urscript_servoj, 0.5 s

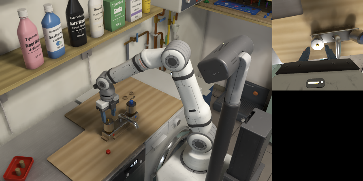R joints -17 17 112 0 52 20, 504 137 149, 0 0 -100, -5 -100 0, 53. Torso joints 480. Base. Camera -306 886 1147, 51 -61 -61, -77 -64 0
servoj([-0.2992, 0.2910, 1.9496, 0.0014, 0.9019, 0.3510])
rq_move(132)
set_torso([0.480])
set_base([0.000, 0.000, 0.0000])

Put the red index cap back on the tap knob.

servoj([-0.4399, 0.2502, 2.1374, -0.0008, 0.7533, 0.5576])
rq_move(171)
